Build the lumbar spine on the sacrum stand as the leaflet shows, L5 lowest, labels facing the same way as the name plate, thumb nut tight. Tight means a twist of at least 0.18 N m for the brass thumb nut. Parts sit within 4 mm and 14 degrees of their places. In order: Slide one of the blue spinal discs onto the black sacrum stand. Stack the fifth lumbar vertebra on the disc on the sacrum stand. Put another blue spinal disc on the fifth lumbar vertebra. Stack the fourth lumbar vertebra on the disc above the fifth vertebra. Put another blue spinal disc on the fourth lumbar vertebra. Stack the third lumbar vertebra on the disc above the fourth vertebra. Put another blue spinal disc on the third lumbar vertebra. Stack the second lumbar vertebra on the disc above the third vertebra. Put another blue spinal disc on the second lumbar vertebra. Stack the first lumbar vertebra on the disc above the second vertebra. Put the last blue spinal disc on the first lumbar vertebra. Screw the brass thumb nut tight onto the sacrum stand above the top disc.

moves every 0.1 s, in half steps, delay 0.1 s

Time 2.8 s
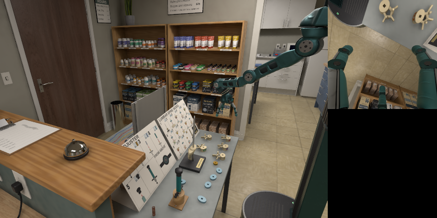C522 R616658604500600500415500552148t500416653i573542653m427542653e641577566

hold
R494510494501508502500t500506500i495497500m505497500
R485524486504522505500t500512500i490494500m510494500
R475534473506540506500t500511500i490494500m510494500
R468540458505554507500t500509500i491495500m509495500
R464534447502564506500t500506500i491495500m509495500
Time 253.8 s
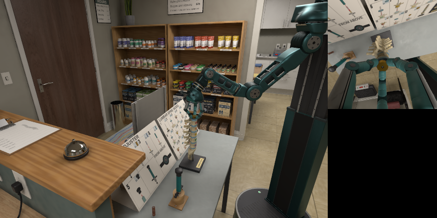C522 R538616500500600500597500526024t500480652i517510652m483510652e616584504

R501500502500394500500i500500499
R499500503500386500500
R498500501500386500500
R499500498499386498500t500501500i499499500
R500500500497384499500
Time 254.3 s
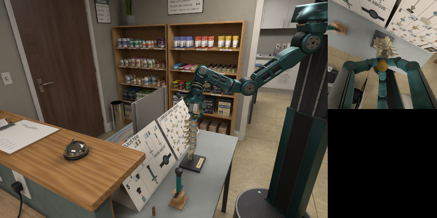C522 R538617500500600501545499589026t500478651i519511651m483510652e609577510

R498498501497388499500t500498502i502501502m498501501
R500498500498416501500t500501502i502501501
R501498497500452500500t500500501i499499500m501499500
R502500499500512500500t500506497i491495496m509495496
R500500500500570500500t500511495i484491493m516491493
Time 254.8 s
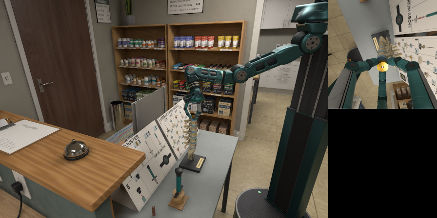C522 R538616500500600500467500594026t500479653i519511652m482511652e599561511

R500502500500604500500t500509496i487493494m514492493
R500500500500612500500i489494495m512493494
R502500499500614500500t500509496i488493494m514492493
R502500499500614500500t500511495i486492493m515491492
R502500499500614500500
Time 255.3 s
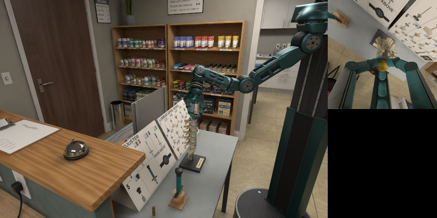C522 R538617500500600500555500583022t500481651i516509651m484509652e611579509

R502500499500614500500
R502500499501582502500
R501500497501538502500
Rt500510496i487492493
Rt500509496
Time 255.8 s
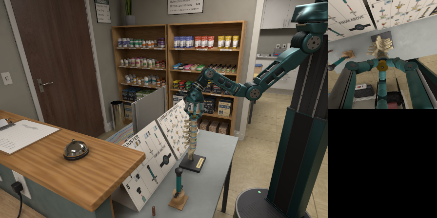C522 R538617500500600500595501531021t500481651i516509651m484509652e616584505

R502500499502500499500m514491493
R502500499502508499500t500504498i494497497m506496497
R500500500500514500500t500499500i501500500m499500500
R500500500500482500500
R502500499500432500500t500499500i501501500m499501500
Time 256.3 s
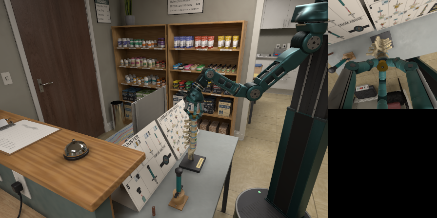C522 R538617500500600500597500526024t500479652i518510652m482510652e616584505

R500500500499396498500
R499500503500386500500
R496498501500386500500
R498500501500386500500
R500498500497386499500
